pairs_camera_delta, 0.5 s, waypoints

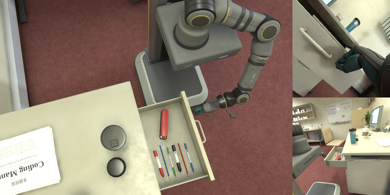R 242 77 1078, -59 37 72, -77 4 -64, 0, tips 11 34 104, 18 40 105, 4 41 105. Camera 1125, 0 -28 -96

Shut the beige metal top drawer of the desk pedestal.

position x=-37 y=+11 z=-4 rotation rx=+0.0 ry=+0.0 rz=+0.0 thumb thumb_x=+0 thumb_y=+2 thumb_z=-1 index index_x=+0 index_y=+1 index_z=+0 middle middle_x=+0 middle_y=+0 middle_z=+0
